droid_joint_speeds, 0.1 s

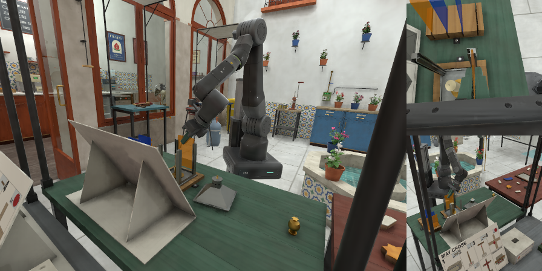R joints 52 24 100 131 -57 106, 235 -379 960, -41 -50 -76, -77 64 0, 2. Torso joints 422. Camera 997 -379 1192, -96 10 -26, 9 99 4

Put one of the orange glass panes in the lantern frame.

[-0.01, 0.15, 0.04, -0.10, 0.11, 0.18, 1.00, 0.000]
